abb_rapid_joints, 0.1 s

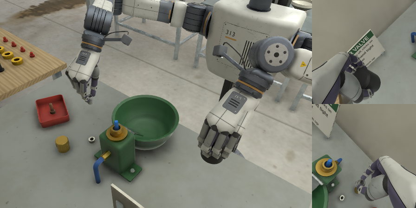R joints 103 61 -91 103 79 -67 32, 594 -279 1024, 1 0 -100, 98 22 0, 6, tips 15 32 124, 15 61 125, 7 45 63, -10 43 56, -22 42 51. L joints 105 40 -85 106 75 -81 58, 567 115 1073, 0 0 -100, -99 17 0, 47, tips 14 -13 124, 21 -75 125, 4 -76 125, -13 -69 122, -28 -70 110. Torso joints 627. Base. Camera 962 214 1508, -63 -42 -65, -59 81 5
T_ROB_R: MoveAbsJ [103.0,61.2,-91.0,102.8,79.1,-66.6,32.2], vmax, fine, tool0;
T_ROB_R: g_MoveTo 5.7;
T_ROB_R: Set_thumb [15.3,32.1,124.0];
T_ROB_R: Set_index [15.5,60.7,125.3];
T_ROB_R: Set_middle [6.6,44.8,62.6];
T_ROB_R: Set_ring [-10.0,42.9,55.9];
T_ROB_R: Set_little [-21.9,41.6,50.5];
T_ROB_L: MoveAbsJ [105.4,40.3,-84.7,106.3,74.6,-81.1,57.7], vmax, fine, tool0;
T_ROB_L: g_MoveTo 47.4;
T_ROB_L: Set_thumb [14.5,-13.4,124.1];
T_ROB_L: Set_index [20.9,-75.2,125.3];
T_ROB_L: Set_middle [4.2,-76.3,125.4];
T_ROB_L: Set_ring [-12.7,-68.5,121.6];
T_ROB_L: Set_little [-27.9,-70.5,109.6];
Set_torso [626.6];
Set_base [0.0,0.0,0.0];

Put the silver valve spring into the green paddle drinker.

T_ROB_R: MoveAbsJ [103.4,55.4,-91.3,103.9,77.7,-67.4,38.4], vmax, fine, tool0;
T_ROB_R: g_MoveTo 0.0;
T_ROB_R: Set_thumb [16.9,45.9,119.8];
T_ROB_R: Set_index [17.4,47.6,121.1];
T_ROB_R: Set_middle [6.5,44.8,62.5];
T_ROB_R: Set_ring [-10.1,43.2,55.8];
T_ROB_R: Set_little [-21.5,41.7,50.4];
T_ROB_L: MoveAbsJ [105.3,40.4,-84.8,106.4,74.4,-81.0,57.8], vmax, fine, tool0;
T_ROB_L: g_MoveTo 32.1;
T_ROB_L: Set_thumb [16.1,-39.3,118.6];
T_ROB_L: Set_index [19.3,-60.7,122.6];
T_ROB_L: Set_middle [5.4,-65.6,122.7];
T_ROB_L: Set_ring [-12.7,-67.9,121.4];
T_ROB_L: Set_little [-27.9,-70.3,109.5];
Set_torso [627.7];
